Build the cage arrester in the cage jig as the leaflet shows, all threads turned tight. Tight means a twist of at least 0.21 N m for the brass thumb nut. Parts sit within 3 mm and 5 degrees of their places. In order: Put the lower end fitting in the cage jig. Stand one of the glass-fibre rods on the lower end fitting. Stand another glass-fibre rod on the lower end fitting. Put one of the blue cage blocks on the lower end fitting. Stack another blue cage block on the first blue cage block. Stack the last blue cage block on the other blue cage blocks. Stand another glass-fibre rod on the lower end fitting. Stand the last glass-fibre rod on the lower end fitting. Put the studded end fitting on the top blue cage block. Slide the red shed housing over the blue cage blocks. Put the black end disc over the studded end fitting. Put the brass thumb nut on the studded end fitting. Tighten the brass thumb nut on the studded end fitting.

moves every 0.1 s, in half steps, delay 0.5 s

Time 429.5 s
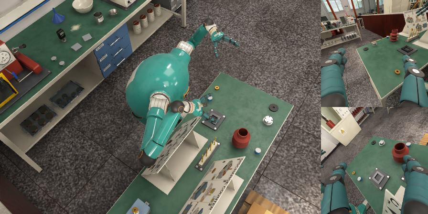C556 R542813459581550530511538408126t500425646i512574647m488574647e454825393 L576826580545523413411518459126t500575645i512426647m488426647e522879650

hold
R500494500 L500494500
R498480501e498482501 L498480501e512490492
R498462501499500498500e500468500 L498462501499500498500e517476485
R498450501e504458500 L498450501e516464487
R498444501e507454501 L500444500e518454495
R498444501e503454501 L500446500e516452496
R498452501e499456503 L498452501500500500500e508456494
R500458500e496458502 L499458498e503460492
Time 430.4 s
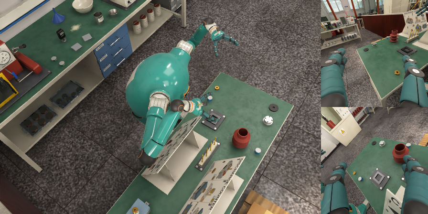C556 R542810459581550530511538408126t500425646i512574647m488574647e454823393 L576822581545523413411519459126t500575645i512426647m488426647e523878650

R502464499e495462503 L502464499e497464490
R504480498e493474504 L502478499e487474487
R504496498501500502500e501494502 L502496499501500502500e488488490
R502504499 L502504499e496498496
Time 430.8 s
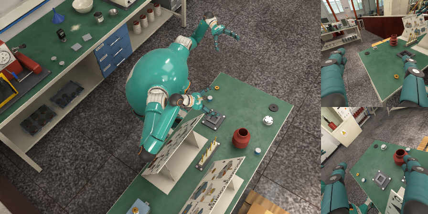C556 R541798459581550530511538408126t500425646i512574647m488574647e455813393 L576810581545522413411519459126t500575645i512426647m488426647e527868648

hold
hold
R500498500
B500500499
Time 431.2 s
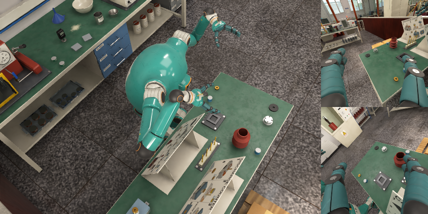C556 R542791459581550530511538408126t500425646i512574647m488574647e454805394 L576804580545522413411519459126t500575645i512426647m488426647e527861646

B497500492
B493500479
R496498502 B488501464
B483502451
B480502439
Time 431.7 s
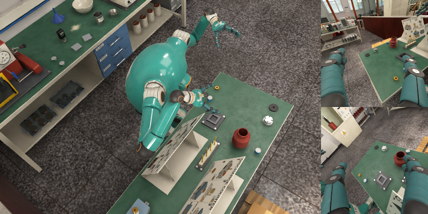C556 R542792459581550530511538408126t500425646i512574647m488574647e455806394 L576804580544523413411518459126t500575645i512426647m488426647e526860645

B478502432
B476502428
B476503428
B477503432
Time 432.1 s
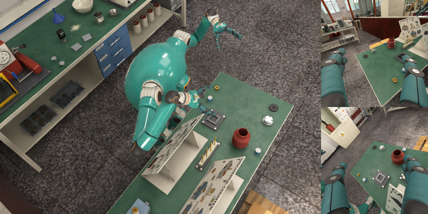C556 R535792456583550526505538408126t500425646i512574647m488574647e444806396 L577804575539523411408518464126t500575645i512426647m488426647e530860643

B480502439
B483501448
B487501460
B492501475
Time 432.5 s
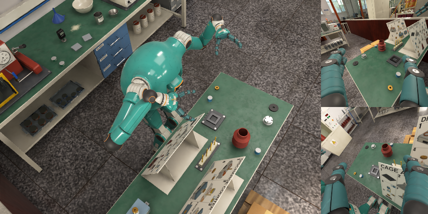C556 R513792450586550511490538408126t500425646i512574647m488574647e409806409 L574804560523523405404518481126t500575645i512426647m488426647e541860633

hold
hold
hold
hold
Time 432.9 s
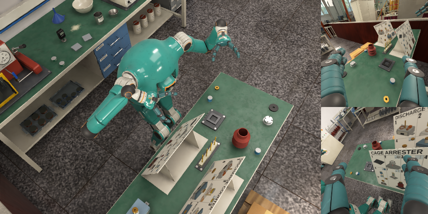C556 R484792448586550492470538413126t500425646i512574647m488574647e378806427 L568804542502523403402518502126t500575645i512426647m488426647e550860622

hold
hold
hold
L520516482509494501500t500496500i500504500m500504500
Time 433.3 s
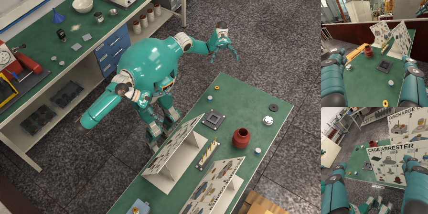C556 R479792448586550488466538414126t500425646i512574647m488574647e371806432 L566804539498523403402518506126t500575645i512426647m488426647e552860620

L538534463520486502500t500488500i500512500m500512500
L552546451527482504500t500488500i500512500m500512500
L561552445528478505500t500490500i500511500m500511500
L563554442530478506500t500493500i500511500m500511500
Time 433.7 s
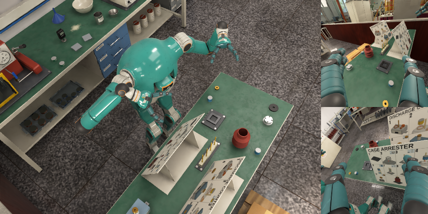C556 R479792448586550489466538414126t500425646i512574647m488574647e371806432 L566804539498523403402519506126t500575645i512426647m488426647e552860620

L564554440533478506500t500494500i500511500m500511500
L566556441533478509500t500494500i500511500m500511500
L566556441530478509500t500494500i500504500m500504500
L567556439530478509500t500493500i500504500m500504500
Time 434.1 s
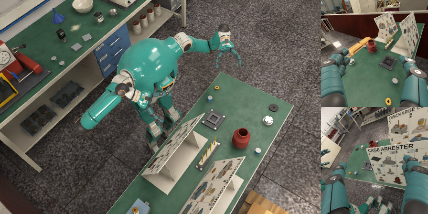C556 R479792448586550489466538414126t500425646i512574647m488574647e371806432 L574811532506534406401516500112t500565646i512436647m488436647e556856621

L567556439532478510500t500492500i500503500m500503500e554444440
L569556441531478512500t500499500i500504500m500504500e550454425
L569556441530478513500t500488500i500513499m500513499e544466413
L569556441530478513500t500498500i500501500m500501500e536478403
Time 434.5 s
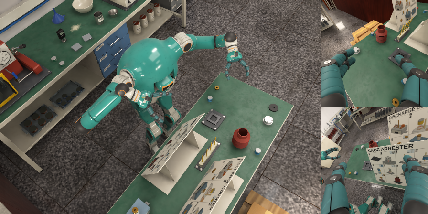C556 R479792448586550488466538414126t500425646i512574647m488574647e371805432 L588822519517555419401512488092t500557646i512448647m488448647e567843618

L570552439528480512500t500493500i500505500m500505500e529486393
L569552441527480514500t500503499i500495500m500495500e519492389
L566554441526480516500
L560550447522484513500
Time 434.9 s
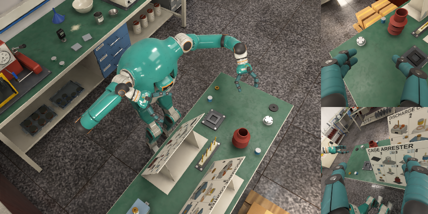C556 R479792448586550488466538414126t500425646i512574647m488574647e371805432 L600833508522572434403508476081t500550646i512452647m488452647e578832606

L552548454521486512500t500501500
L541544463516490509500
L528540471510492507500
L517534483
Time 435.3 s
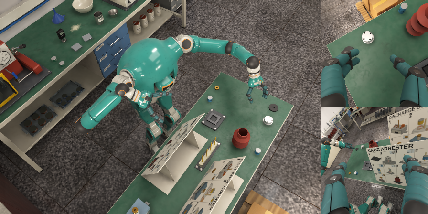C556 R479792448586550488466538414126t500425646i512574647m488574647e371805432 L617847494521588457408503462071t500545646i512457647m488457647e585828584

L510526490503498500500
L503516495
L500506497
hold
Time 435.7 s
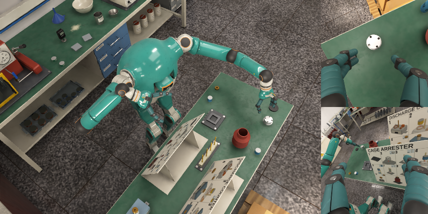C556 R479792448586550488466538414126t500425646i512574647m488574647e371805432 L628857484515595473412500453077t500548645i512454646m488454646e585825562

hold
hold
hold
hold
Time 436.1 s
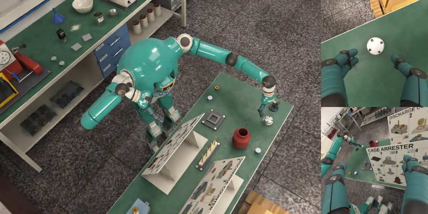C556 R479792448586550489466538414126t500425646i512574647m488574647e371806432 L631863481514596476413500451077t500548646i512454646m488454646e583825557

L506516487t500499500i500501500m500501500
L512530476t500494500i500505500m500505500
L510538475t500496500i500504500m500504500
L508538479498500499500t500496500
L505534486t500489499i500509500m500509500
L505526493t500497500i500503500m500503500
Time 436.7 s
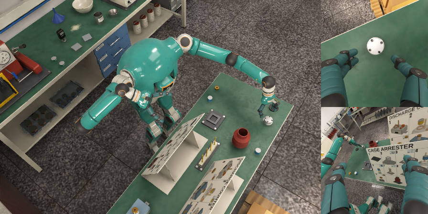C556 R479792448586550489466538414126t500425646i512574647m488574647e371806432 L631863481514596476413500451077t500548646i512454646m488454646e583825557

L502514497t500501500i500499500m500499500
Li500497500m500497500
Li500497500m500497500
Lt500495500i500505500m500505500
